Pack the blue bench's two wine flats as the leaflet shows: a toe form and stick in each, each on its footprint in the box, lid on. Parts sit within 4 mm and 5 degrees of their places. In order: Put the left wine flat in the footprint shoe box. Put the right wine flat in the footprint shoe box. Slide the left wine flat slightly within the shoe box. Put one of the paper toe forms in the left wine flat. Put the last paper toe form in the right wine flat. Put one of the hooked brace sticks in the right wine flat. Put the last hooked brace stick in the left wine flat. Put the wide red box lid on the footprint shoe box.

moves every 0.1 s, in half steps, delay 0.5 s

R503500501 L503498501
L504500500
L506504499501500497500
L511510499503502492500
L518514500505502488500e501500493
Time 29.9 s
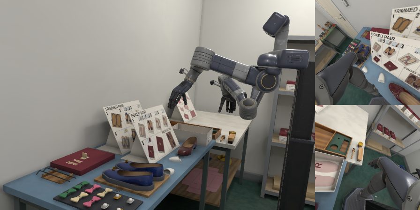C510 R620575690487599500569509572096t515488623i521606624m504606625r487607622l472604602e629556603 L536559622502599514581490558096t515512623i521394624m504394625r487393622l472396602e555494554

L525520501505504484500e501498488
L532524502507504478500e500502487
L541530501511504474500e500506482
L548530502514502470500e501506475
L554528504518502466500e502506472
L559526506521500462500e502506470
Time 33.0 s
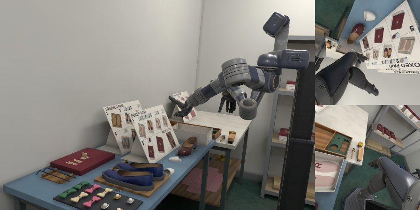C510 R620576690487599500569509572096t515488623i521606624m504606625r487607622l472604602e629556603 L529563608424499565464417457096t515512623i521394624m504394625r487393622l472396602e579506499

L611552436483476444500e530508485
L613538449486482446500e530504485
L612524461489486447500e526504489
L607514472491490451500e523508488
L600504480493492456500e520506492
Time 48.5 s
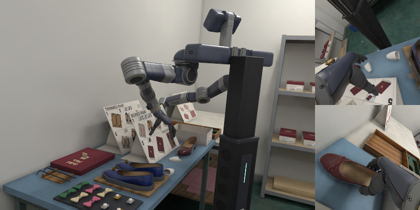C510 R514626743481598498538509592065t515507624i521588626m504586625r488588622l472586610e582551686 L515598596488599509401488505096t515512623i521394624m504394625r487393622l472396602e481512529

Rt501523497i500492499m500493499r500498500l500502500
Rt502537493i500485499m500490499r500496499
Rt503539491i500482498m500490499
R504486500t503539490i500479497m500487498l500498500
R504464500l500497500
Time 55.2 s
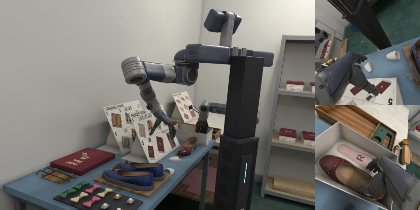C510 R580625708472595487540524589061t515509624i521585626m504585625r487586621l473588609e658576663 L516598596488599509401488505096t515512623i521394624m504394625r487393622l472396602e481512529

R501496498489500503500
R502496501488500505500
R503496502490500506500
R504494505493500505500
R506486506
R505480507
R505458507e502488520
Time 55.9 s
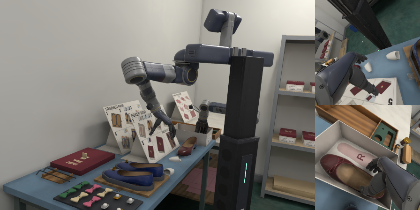C510 R580624707470594482539529587061t515509624i521585626m504585625r487586621l473588609e657577663 L516598596488599509401488505096t515512623i521394624m504394625r487393622l472396602e481512529

R502428504e500484532
R499416490503492499500e501484531
R491428472510478499500e506486522
R486452457520466498500e514484512
R482478448525456496500e524482507
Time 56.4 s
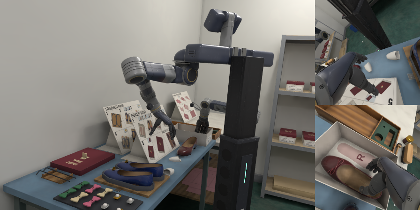C510 R580622709467592477538535585061t515509624i521585626m504585625r487586621l473588609e658576664 L516598596488599509401488505096t515512623i521394624m504394625r487393622l472396602e481512529

R481492445528448495500e530476508
R481498445528444495500e530470515
R480500447525444496500e524464523
R482502448522444494500
R482504448516442493500
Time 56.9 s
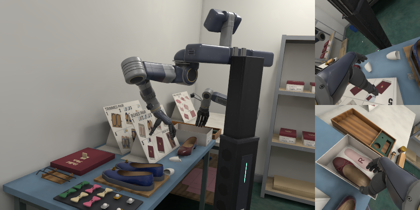C510 R579604704472594480526527593061t515509624i521585626m504585625r487586621l473588609e659572670 L516598596488599509401488505096t515512623i521394624m504394625r487393622l472396602e481512529

R480506447511440493500
R480508447506440490500
R481512450503440488500
R479516449501442487500
R480520447501444487500e458470552
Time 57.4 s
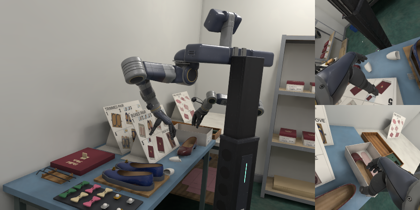C510 R574603691484598493476503597061t515509624i521585626m505585625r487586621l473588609e666563675 L516598596488599509401488505096t515512623i521394624m504394625r487393622l472396602e481512529

R482522451503452488500
R486520460502464492500
R492514474500480496500
R497506489
R502500497500498500500
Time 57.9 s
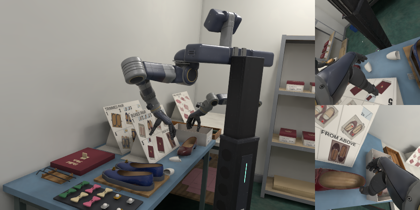C510 R568607677499600494427503569061t515509624i521585626m505585625r487586621l473588609e663554687 L516598596488599509401488505096t515512623i521394624m504394625r487393622l472396602e481512529

hold
hold
R500512500t500491500i500508500m499509501r500508500l500508498
R500526500i500509500m499510501r500509500
R500532500t500492500
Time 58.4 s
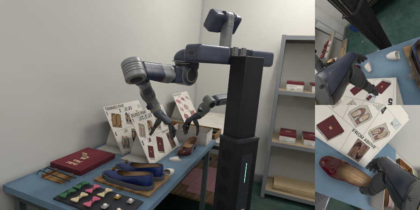C510 R565611668508600496412509546061t515509624i521585626m505585625r487586621l473588609e655552694 L515598596488599509401488505096t515512623i521394624m504394625r487393622l472396602e481512529

R503532499m500503500
R503538499
R501544498
R501538498
R503526499
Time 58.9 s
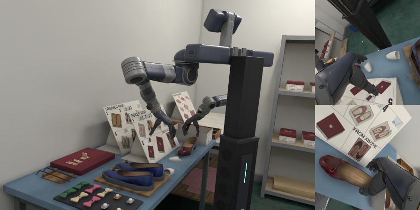C510 R565613668508600496411508545069t515505624i521589626m504589625r487590622l473592608e655553693 L516598596488599509401488505096t515512623i521394624m504394625r487393622l472396602e481512529

R503514499
hold
hold
hold
hold
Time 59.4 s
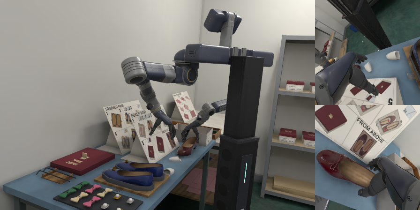C510 R565624668508600496411509545080t515499624i521594626m504594626r487595621l473595607e655556691 L516598596488599509401488505096t515512623i521394624m504394625r487393622l472396602e481512529

hold
R500500500
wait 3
Rt500505500i500497500m500496500r500494500l500499501
hold
Rt500505500m500495500l500497501
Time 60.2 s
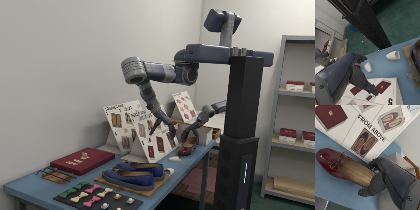C510 R565626668508600496411508545080t515499624i521594626m504594626r487595621l473595607e655557690 L516598596488599509401488505096t515512623i521394624m504394625r487393622l472396602e481512529

Rt500505500i500497500m500495500r500495500l500495502
Rt500505500m500495500r500495500l499494501
Rt500505500i501497500m500495500r500495500
Rt500504500i501497500m500495500r500495500l499497500
Rt500499500i500497500m500495500r500495500l500496500
Ri500497500m500500499r500495500l500495500
Ri500497500r500501500l500495500
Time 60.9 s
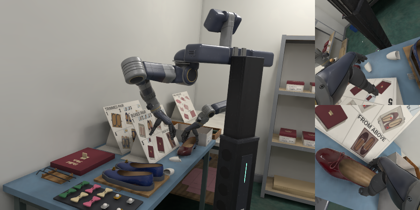C510 R565626668508600496411508545070t515505624i521591626m504589626r487588621l473590609e655557690 L515598596488599509401488505096t515512623i521394624m504394625r487393622l472396602e481512529

Ri500496500r500501500l500496500
Rl500495500
Rt501514500i500495500m500496500r500498500l500502500
Rt502529497i499488499m500492500r500497500
Rt503540492i499481498m500489499r500495500
Rr500495500
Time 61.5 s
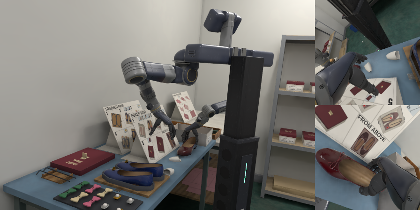C510 R564626668508600496411508545065t515506624i521586626m504585625r487582621l472581609e655557690 L515598596488599509401488505096t515512623i521394624m504394625r487393622l472396602e481512529

R500486500t503538491i500478497m501488498l500498500
R500464500m501487498r501494499
R501440503500496500500
R502422508500486500500e500446537
R504414525501470498500e501406554
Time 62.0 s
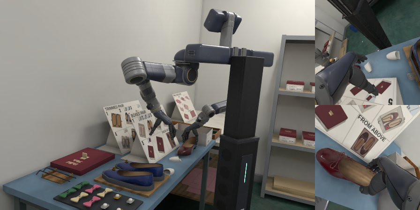C510 R565626668507600496411508545060t515510624i521585626m504584625r487581622l473582609e655557690 L516598596488599509401488505096t515512623i521394624m504394625r487393622l472396602e481512529

R502412548503454499500t500538491e508370553
R501422558503446499500e512362539
R499444562501446498500e499360530
R499462562501450498500e483366522 Le499498502
R501472563502456497500e475394511
